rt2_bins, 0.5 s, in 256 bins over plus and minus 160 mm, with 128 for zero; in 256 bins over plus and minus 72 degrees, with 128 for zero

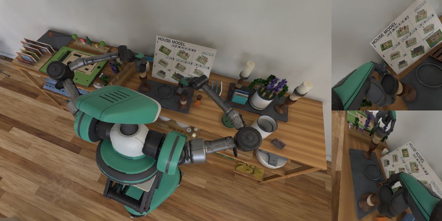R 473 -130 970, 0 -1 -100, 68 74 0, 54, tips 14 11 125, 24 80 125, 6 80 125, -9 40 63, -21 39 57. L 520 175 1020, 0 0 -100, -100 4 0, 54, tips 15 -11 124, 24 -80 125, 6 -80 125, -10 -40 63, -21 -40 58. Base. Camera -128 -265 1815, 45 20 -87, 37 -93 -2

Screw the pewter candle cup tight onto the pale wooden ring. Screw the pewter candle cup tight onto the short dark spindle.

0 128 128 128 129 128 31 150 128 128 128 128 128 128 128 128 128 128 128 125 128 128 126 128 128 129 129 127 31 151 128 128 128 128 129 128 128 129 128 128 128 125 128 127 125 128 128 128
